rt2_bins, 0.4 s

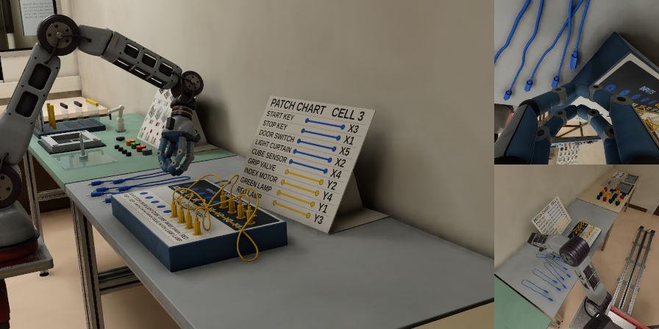R 762 -154 88, -38 -39 -84, 56 -82 12, 0, tips 18 -8 145, 18 6 144, -18 6 147, -18 -6 147. Base. Camera 219 -1824 510, 41 88 -23, 90 -43 -6

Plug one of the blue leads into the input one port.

0 130 128 127 123 140 130 227 128 121 129 128 136 129 128 142 130 128 114 130 128 128 128
